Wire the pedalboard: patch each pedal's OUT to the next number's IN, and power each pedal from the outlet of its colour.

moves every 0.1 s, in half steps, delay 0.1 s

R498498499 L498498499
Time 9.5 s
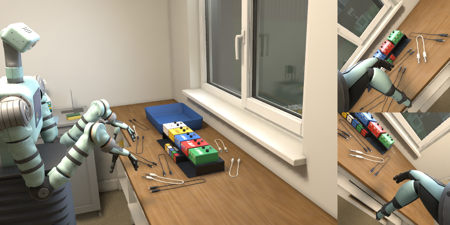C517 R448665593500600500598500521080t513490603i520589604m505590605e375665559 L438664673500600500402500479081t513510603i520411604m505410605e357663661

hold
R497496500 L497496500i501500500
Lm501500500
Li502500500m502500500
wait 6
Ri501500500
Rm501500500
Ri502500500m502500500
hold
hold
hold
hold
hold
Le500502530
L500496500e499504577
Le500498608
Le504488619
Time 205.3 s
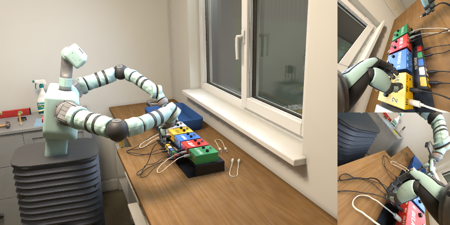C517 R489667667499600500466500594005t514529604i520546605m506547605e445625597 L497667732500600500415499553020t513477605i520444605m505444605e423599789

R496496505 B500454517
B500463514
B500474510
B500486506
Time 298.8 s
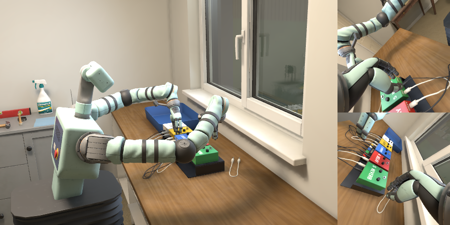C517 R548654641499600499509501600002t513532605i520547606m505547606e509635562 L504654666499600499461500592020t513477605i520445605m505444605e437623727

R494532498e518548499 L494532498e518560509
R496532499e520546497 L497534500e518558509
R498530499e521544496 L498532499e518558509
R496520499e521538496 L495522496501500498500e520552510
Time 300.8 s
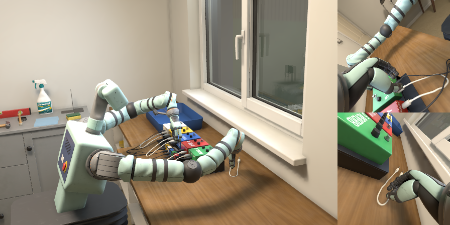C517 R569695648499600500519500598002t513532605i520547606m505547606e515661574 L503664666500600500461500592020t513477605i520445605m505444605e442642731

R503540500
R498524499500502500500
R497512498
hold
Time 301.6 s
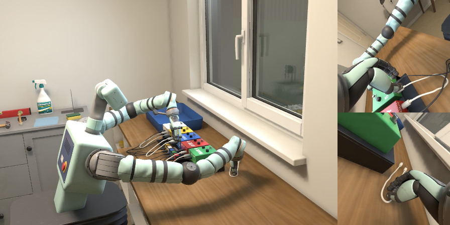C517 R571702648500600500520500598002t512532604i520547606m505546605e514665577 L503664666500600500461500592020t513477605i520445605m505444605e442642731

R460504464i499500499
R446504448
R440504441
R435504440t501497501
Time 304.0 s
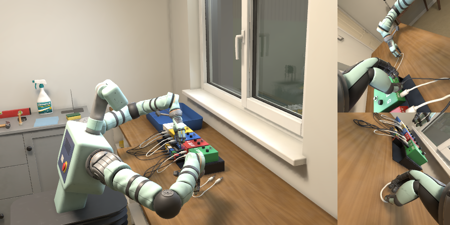C517 R523695603500600500520500598023t513521605i520557605m506555605e494657511 L510664659499600500454499589020t513477605i520445605m505444605e449641725

R486412495t500502500i500498500 L564504423500476497500
R476410492 L567504423500476497500
R466416489499500502500 L567504423500476497500
R459428488 L566504424500476497500
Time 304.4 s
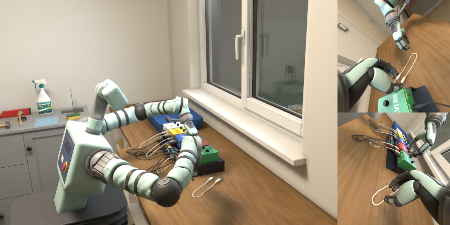C517 R520679601500600500520500598021t513522605i520556605m506556605e493648510 L524666644499600500441499581020t513477605i520445605m505444605e458640714

R462446491 L566504427500476497500
R472462494 L560504432500478497500
R485480496 L547502445500482497500
L534500463500486497500
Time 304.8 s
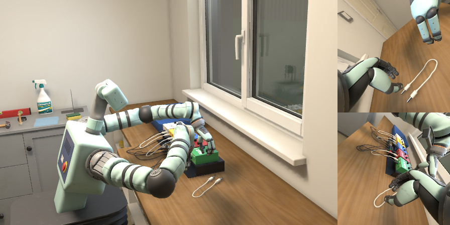C517 R513668599500600499520501598020t513523605i520555605m506556605e490639508 L538667629499600501429499570020t513477605i520445605m505444605e467638694

L516500482
hold
hold
hold
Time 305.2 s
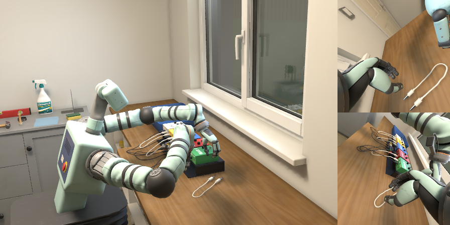C517 R513668599499600499520501598020t513523605i520555605m506556605e489638508 L541667625500600500425500567020t513477605i520445605m505444605e469637687

L490520500500498500500
L484544501500496500500
L480564500500492500500
L477574500500492500500
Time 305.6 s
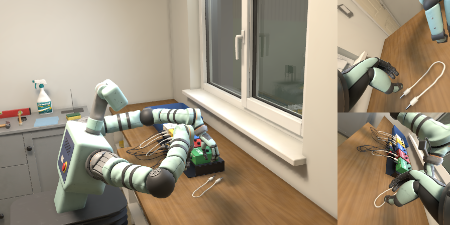C517 R513669599499600500520501598020t513523605i520555605m506556605e489638508 L539674625500600500424500565020t513477605i520445605m505444605e468640689

L479562501498494499500
L484542501497496500500
L490522500
Le500500497
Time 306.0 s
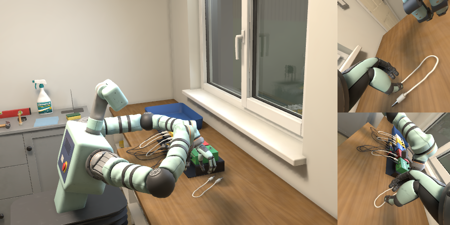C517 R513668599499600500520501598020t513523605i520555605m506556605e489638508 L536687625500600499421500562020t513477605i520445605m505444605e468647694

hold
hold
hold
R497496500
hold
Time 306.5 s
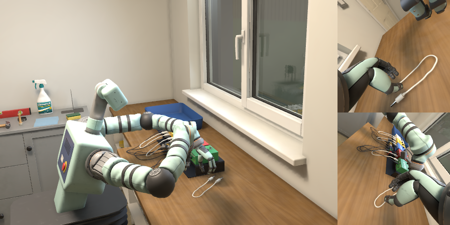C517 R513668599499600500520501598020t513523605i520555605m506556605e489638508 L536687625500600499421500562020t513477605i520445605m505444605e467646694

L496496502
hold
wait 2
L505510514
L509524527501498498500
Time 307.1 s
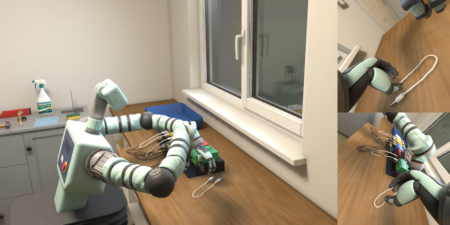C517 R513668599499600500520501598020t513523605i520555605m506556605e489638508 L536688625500600499421500562020t513477605i520445605m505444605e467646694

L512536537
L512542540
L508540529
L501534516502500501500
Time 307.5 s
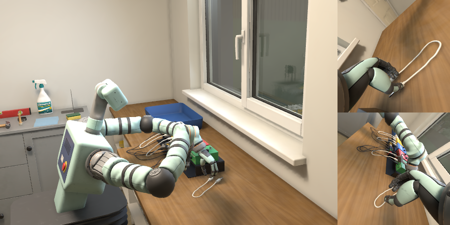C517 R513668599499600499520501598020t513523605i520555605m506556605e489638508 L539698633500600500421500561020t513477605i520445605m505444605e466653697

L496526505
L496516502
L496508502
hold
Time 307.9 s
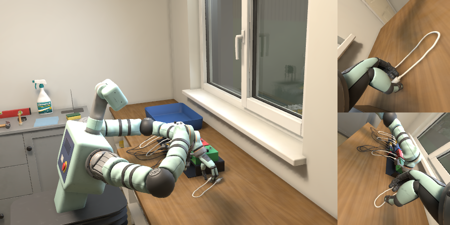C517 R513668599499600500520501598020t513523605i520555605m506556605e489638507 L539702634500600501421499561020t513477605i520445605m505444605e466655697

Lm500501500
hold
Lt500497500i500502500m500503500
Lt500495500i500504500m500505500
Li500504500m500505500
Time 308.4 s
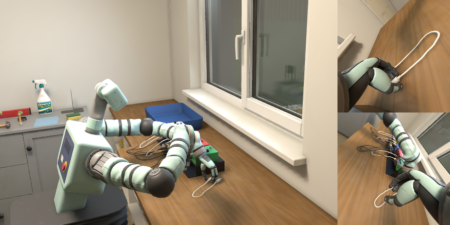C517 R513668599499600500520501598020t513523605i520555605m506556605e489638508 L539702634500600501421499561019t513476605i520445605m505445605e466656697

Lt500494500i500504500m500505500
Lt500494500i500504500m500505500
Lt500494500i500504500m500505500
Lt500498499i500505500m500500499
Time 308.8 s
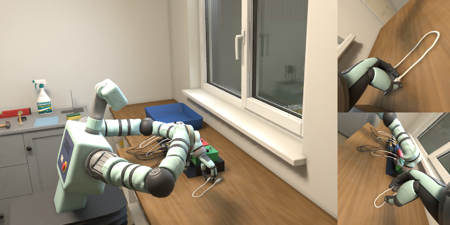C517 R513668599499600500520501598020t513523605i520555605m506556605e489638508 L539702634500600501421499561011t513474605i520450605m505450606e466656697

Li500505500
Li500505500
Lt501488498i499502499m500505499
Lt502481494i499505497m500509497
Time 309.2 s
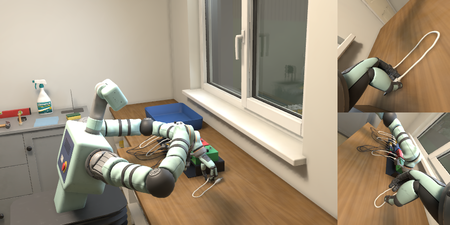C517 R513668599499600500520501598020t513523605i520555605m506556605e489638508 L539702634500600501421499561009t512474605i520454606m505450605e466656697

Lt503476491i498507496m499511496
L497496500i498509496
L498480499i498508496
L497458498t502479492
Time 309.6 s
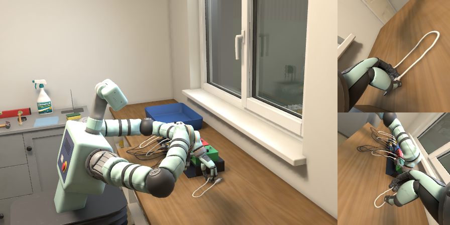C517 R513668599499600500520501598020t513523605i520555605m506556605e489638508 L539702634500600501421499561007t513471605i520453605m505450606e466656697

L485438503
R499498502498498499500 L470428510
R512506514498486499500 L458424518
R528518529500470500500 L450426525
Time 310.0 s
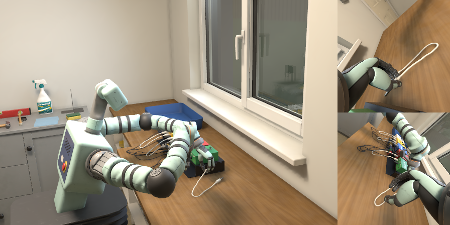C517 R513669599500600499518501598020t513523605i520555605m506556605e490638508 L535689635500600501421500561007t513471605i520452605m505450606e465649700

R543530543500454500500 L441448530
R552538553500444500500 L436472531
R556540561500440500500 L444486527
R556540561501438498500 L459492521e478490531
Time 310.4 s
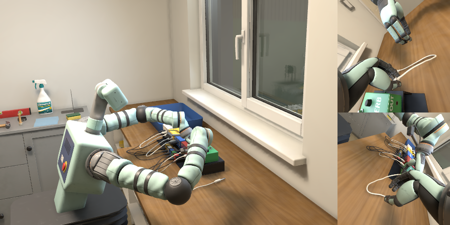C517 R524676609499600499481501598020t513523605i520555605m506556605e502653521 L523680641501600500421500561007t510470604i520453605m505448607e459642711

R554540557501440496500 L475496513
R550536553501444496500 L489498504500500500500
R540528543500454497500
R528518532500468497500
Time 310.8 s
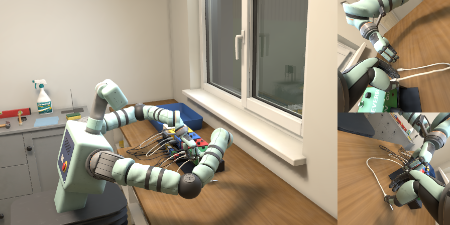C517 R537686622500600499438500578020t513523605i520555605m506556605e513662549 L519679643500600500421500561005t507468604i519455604m505446608e456641716

R513508515501484498500
hold
hold
hold
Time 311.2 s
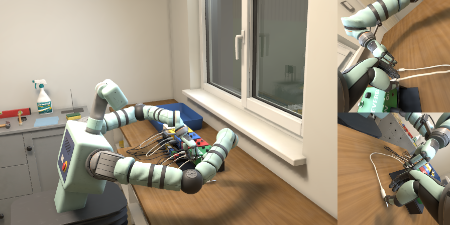C517 R539688624500600500432500574020t513523605i520555605m506556605e514662553 L519679643500600500421500561005t507468604i519455604m505446608e456641716

R495502504498512499500 L498496503
R491510508498526499500
R486518512500536500500
R482522514500544500500
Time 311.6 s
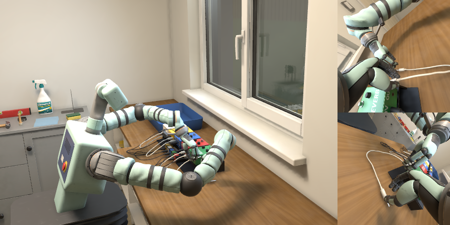C517 R537690626500600499446501584020t513523605i520555605m506556605e513665550 L519679643500600500421500561005t507468604i519456604m505446608e456641716

R481524515501548498500e487534475
R482526514501546498500e486534479
R488532509500530500500
R494534505500514500500
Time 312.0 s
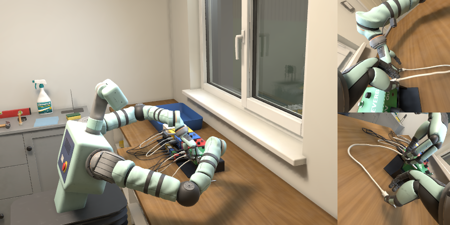C517 R535696628501600499473501596020t513523605i520555605m506556605e511670545 L519679643500600500421500561005t507468604i519456604m505446608e456641716

R495530504
R496518502
R497508500
hold
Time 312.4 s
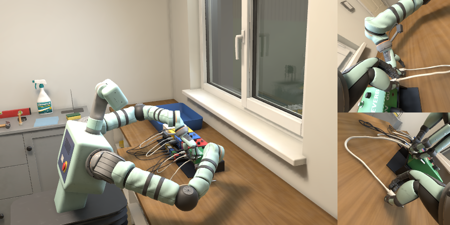C517 R534702629500600499476501597020t513523605i520555605m506556605e509674544 L519679643500600500421500561005t507468604i519456604m505446608e456641716

hold
hold
Rt500505500i500496500m500495500
hold
Rm500495500
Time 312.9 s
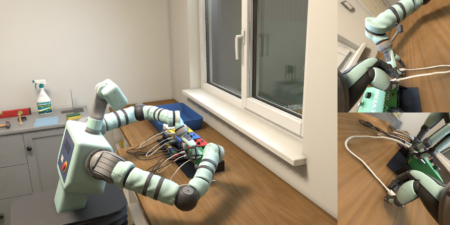C517 R534702629501600499476501597016t513524605i520553605m506552605e509674544 L519679643500600500421500561005t507468604i519456604m505446608e456641716

Rt500506499i500496500m500495500
Rt500506499i500496500m500495500
Rt500506500m500499500
Rt500501500i500496500
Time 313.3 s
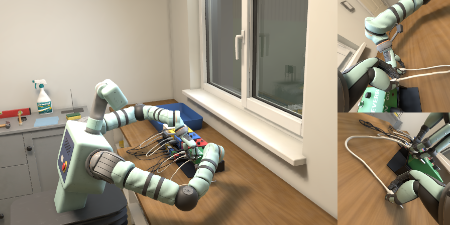C517 R534702629501600499476501597010t513527605i520549605m506549606e509674544 L519679643500600500421500561005t507468604i519456604m505446608e456641716

Ri500496500
Rt500506498i499499499m499496498
Rt501514496i499496498m499492497
Rt502521493i498493497m499490496
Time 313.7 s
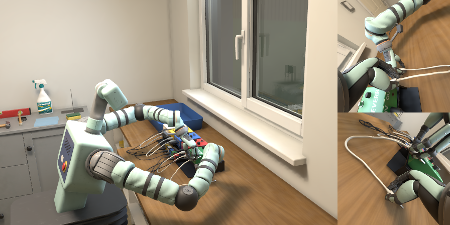C517 R534702629501600499476501597009t513527605i520548605m505550605e509674544 L519679643500600500421500561005t507468604i519456604m505446608e456641716

Rt502522492i498492497m500490496
hold
hold
R497486500 L494486508500498500500
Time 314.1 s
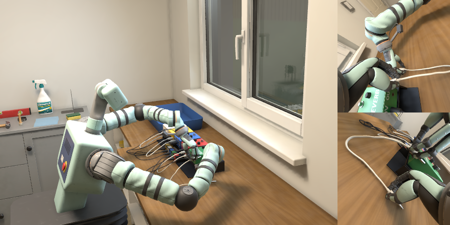C517 R534702629501600499476501597007t513529605i519548605m506549605e509674544 L519679643500600500421500561005t507468604i519456604m505446608e456641716

R497466500 L487464520500496500500
R495440496500504500500 L478440536500494500500
R492418491500508500500 L471420551500492500500
R489404484500512500500 L462416556500492500500
